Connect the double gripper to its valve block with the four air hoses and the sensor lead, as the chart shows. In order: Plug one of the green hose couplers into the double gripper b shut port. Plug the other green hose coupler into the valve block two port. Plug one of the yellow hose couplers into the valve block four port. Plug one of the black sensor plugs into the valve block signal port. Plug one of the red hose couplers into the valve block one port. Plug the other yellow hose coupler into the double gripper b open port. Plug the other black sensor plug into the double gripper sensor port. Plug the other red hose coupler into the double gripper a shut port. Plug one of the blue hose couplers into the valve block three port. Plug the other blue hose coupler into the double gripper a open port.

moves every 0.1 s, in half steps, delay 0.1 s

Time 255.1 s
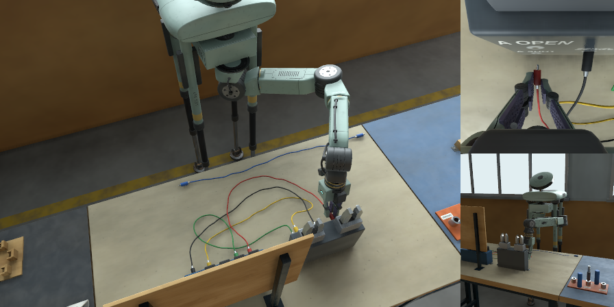C552 R573755381506598481405501470013e580702481

R508500484501498502500
R508500479
R507498481
R506498483
R506500485
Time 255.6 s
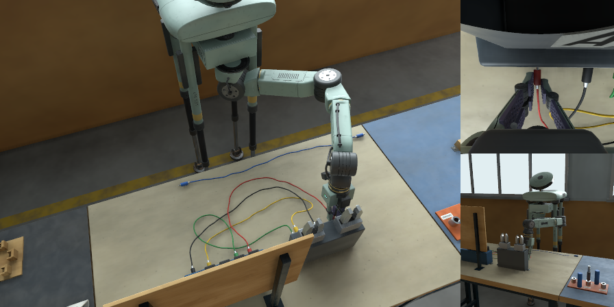C552 R575755376505598482405500470013e579703477

R506500485
R504500485
R504500485
R506500483
R507500481
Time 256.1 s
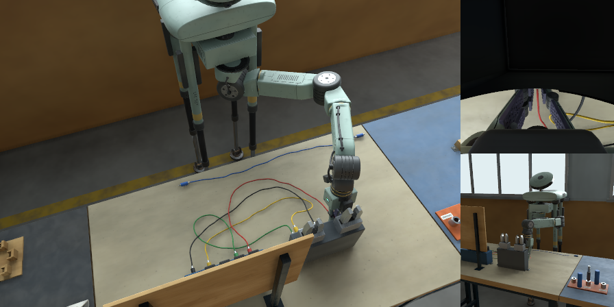C552 R576755374505599484405500469013e578703473

hold
hold
R504500493
R501500498
R500500500
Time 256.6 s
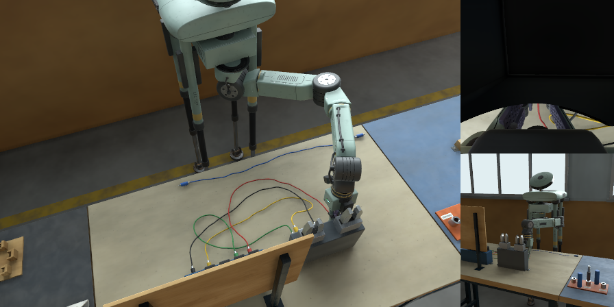C552 R576755374505599484405500469013e578704474

hold
hold
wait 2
R499500502
R499500504
Re500492506
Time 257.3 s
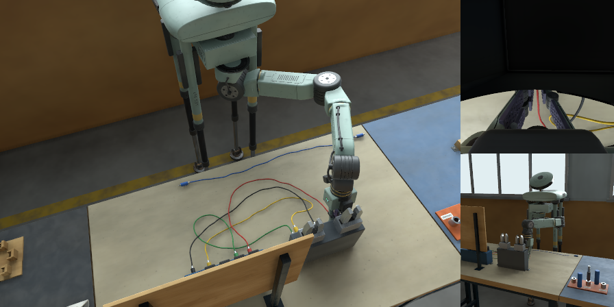C552 R576755374505598482405500469013e578704475

hold
hold
hold
hold
R499498504502500501510
R499498502502500501509
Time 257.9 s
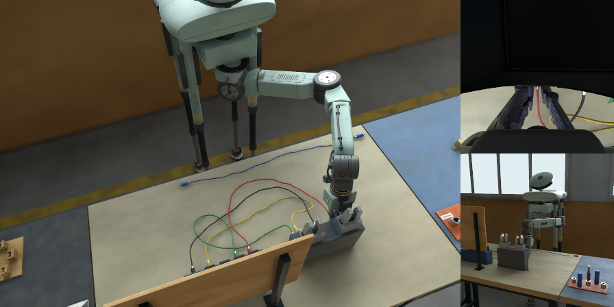C552 R576755374505598482405500469013e578703475

hold
hold
hold
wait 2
R499494504
R497486510500500500512
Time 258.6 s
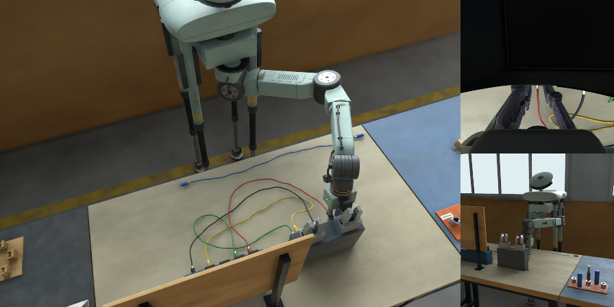C552 R576754374505598482405500469022e578702475

R493472519498502499500
R486462523
R472458528495508497500
R459460531491514494500e505472543
R440468530487520488500e506476547
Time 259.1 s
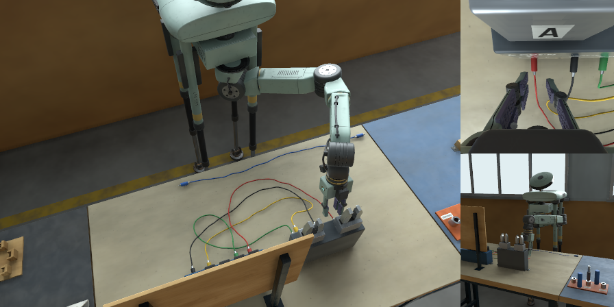C552 R570745381507597478403501475034e580698483

R428476529483524487500e507486545
R419482526481528485500e507490545
R419484526482528483500e503488536
R417484526482528481500e501486529
R417482526482528481500e500486525
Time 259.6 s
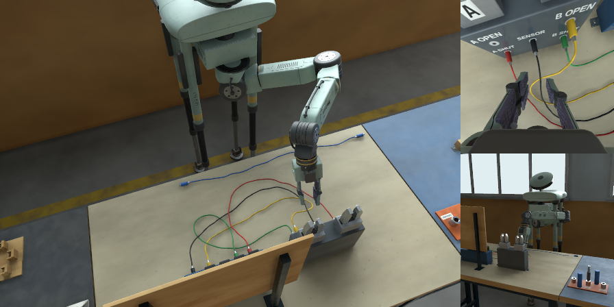C552 R550740388514590460401514497034e581694493

R415484525484528481500e498484516
R412488527488528482500e495480505
R406492529491532485500e491482494
R401494532497534489500
R396498533502536492500
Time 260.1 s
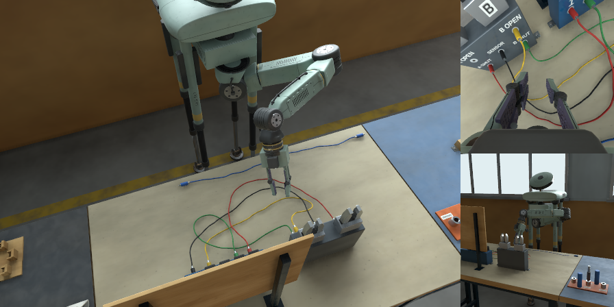C552 R526737395515583446407530521034e579689494

R392500534504538493500
R390500533503538495500
R391500536503538495500e489514439
R396502533505536495500e487516430
R401506532510536494500e477500430
